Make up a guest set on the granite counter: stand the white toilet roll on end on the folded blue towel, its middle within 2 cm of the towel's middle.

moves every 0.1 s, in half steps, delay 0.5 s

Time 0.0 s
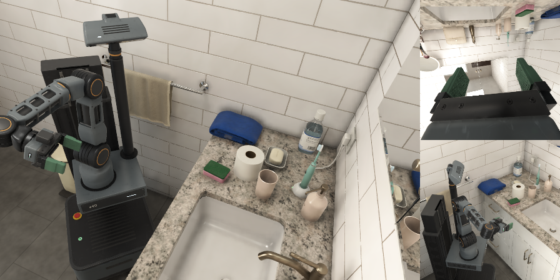C541 R409661402594534490508509599094e396647485

hold
R500498500
R500492500e500492500
R500484500e500482500
R500476500e500474500
R500470500e500468500
R500462500e500462500
R500454500e500458500
R500448500e500458500
R500452500e500460500
R500456500e500460500
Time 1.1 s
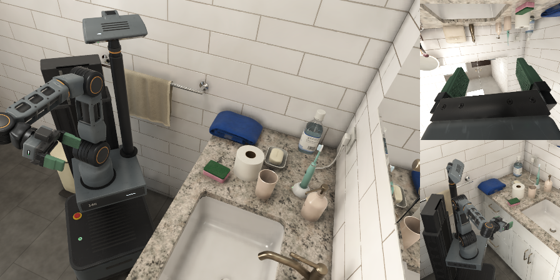C541 R409657402594534490508509599094e396644485

R500458500e500458500
R500460500e500458500
R500460500e500458500
R500460500e500460500
R500460500e500460500
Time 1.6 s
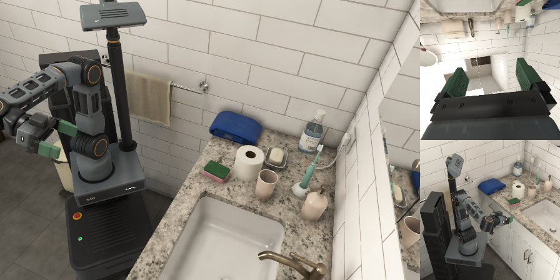C541 R409645402594534490508509599094e396633485

R500458500e500460500
R500460500e500460500
R500462500e500460500
R500460500e500460500
R500460500e500460500
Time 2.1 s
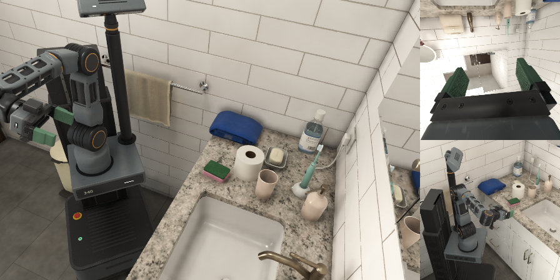C541 R409632402594534490508509599094e396619485

R500460500e500460500
R501462498e500460500
R501460498e500460500
R500462500e500460500
R500460500e500460500
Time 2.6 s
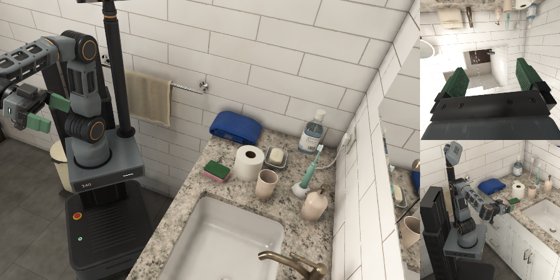C541 R409622402594534490508509599094e396610485

R500462500e500460500
R500460500e500460500
R500460500e500460500
R500458500e500460500
R500458500e500460500
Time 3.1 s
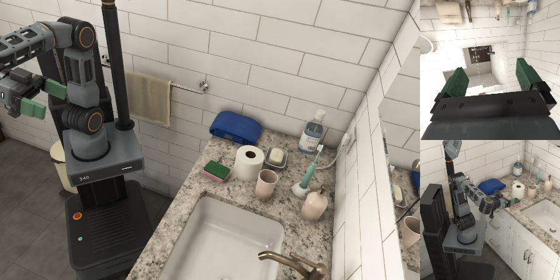C541 R409611402594534490508509599094e396599485

R500460500e500460500
R500460500e500460500
R498462499e500460500
R498462499e500460500
R500464500e500460500
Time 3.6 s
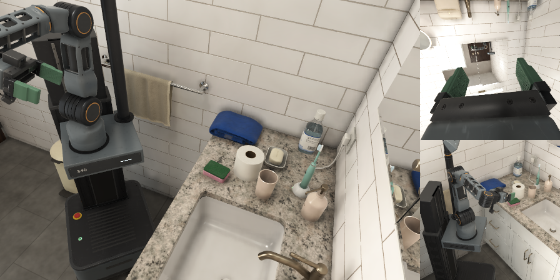C541 R409600402594534490508509599094e396588485

R500470500e500460500
R500478500e500468500
R500486500e500480500
R500492500
hold
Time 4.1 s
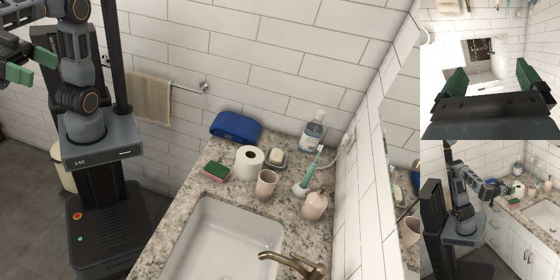C541 R409589402594534490508509599094e396577485

R500498500
hold
hold
R511506505497498501500
R528514510494494504496
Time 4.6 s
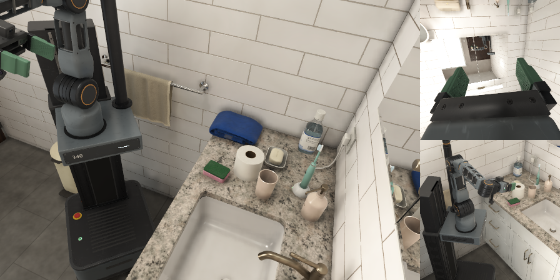C541 R409584402594534490508509599094e396569485

R550526519491490507500
R571540528485486509492
R590550534479482513500
R601556539477478514496
R603560540477476514500
R601560539477478514496
